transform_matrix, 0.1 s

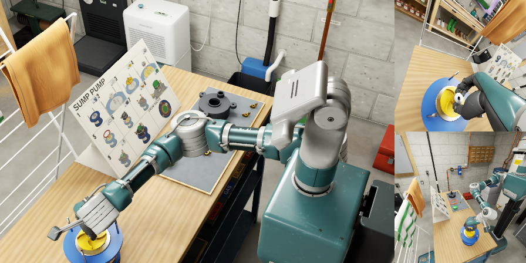R 565 127 146, 0 -1 -100, 84 -54 0, 20, tips 15 29 124, 24 63 126, 6 65 125, -10 42 56, -22 42 51. Base. Camera -16 620 1194, 33 -64 -70, -89 -45 -1
matrix: 0.538 0.843 0.002 0.565 0.843 -0.538 -0.006 0.127 -0.004 0.005 -1.000 0.146; gripper: 0.020; thumb: 0.015 0.029 0.124; index: 0.024 0.063 0.126; middle: 0.006 0.065 0.125; ring: -0.010 0.042 0.056; little: -0.022 0.042 0.051
base: 0.000 0.000 0.000

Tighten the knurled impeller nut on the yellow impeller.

matrix: 0.701 0.713 -0.008 0.562 0.713 -0.701 -0.009 0.129 -0.012 0.000 -1.000 0.147; gripper: 0.021; thumb: 0.016 0.028 0.124; index: 0.024 0.064 0.125; ring: -0.010 0.042 0.057; little: -0.021 0.041 0.051
